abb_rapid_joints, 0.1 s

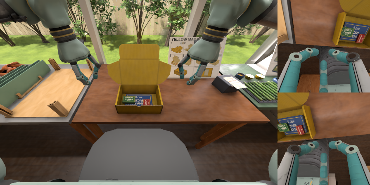R joints 120 47 -93 107 -101 120 -29, 421 -210 975, -4 11 -99, -62 -78 -6, 30, tips 0 -23 147, 20 12 146, -19 11 147. L joints 127 46 -103 107 -94 112 -29, 420 210 975, -4 -10 -99, 61 -79 6, 30, tips 0 23 147, 20 -11 147, -20 -12 147. Torso joints 182. Base. Head 0 46. Camera 105 0 1219, 69 0 -72, 0 -100 0
T_ROB_R: MoveAbsJ [119.7,46.8,-92.5,107.1,-101.1,120.3,-29.2], vmax, fine, tool0;
T_ROB_R: g_MoveTo 29.8;
T_ROB_R: Set_thumb [0.0,-23.0,146.8];
T_ROB_R: Set_index [19.8,11.7,146.5];
T_ROB_R: Set_middle [-19.5,11.5,146.6];
T_ROB_L: MoveAbsJ [127.2,46.1,-103.1,107.3,-93.6,112.2,-28.8], vmax, fine, tool0;
T_ROB_L: g_MoveTo 29.7;
T_ROB_L: Set_thumb [0.0,22.7,146.7];
T_ROB_L: Set_index [20.0,-11.3,146.8];
T_ROB_L: Set_middle [-19.7,-11.6,146.9];
Set_torso [181.9];
Set_base [0.0,0.0,0.0];
Set_head [0.0,46.0];

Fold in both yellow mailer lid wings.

T_ROB_R: MoveAbsJ [117.0,41.9,-93.4,90.5,-99.2,119.0,-41.4], vmax, fine, tool0;
T_ROB_R: g_MoveTo 29.5;
T_ROB_R: Set_thumb [0.0,-22.5,147.0];
T_ROB_R: Set_index [19.5,12.0,146.9];
T_ROB_R: Set_middle [-19.8,11.6,146.7];
T_ROB_L: MoveAbsJ [123.1,41.0,-103.2,90.2,-91.2,112.0,-41.6], vmax, fine, tool0;
T_ROB_L: g_MoveTo 30.2;
T_ROB_L: Set_thumb [0.0,22.8,146.8];
T_ROB_L: Set_index [20.4,-11.4,146.9];
T_ROB_L: Set_middle [-19.9,-11.8,147.1];
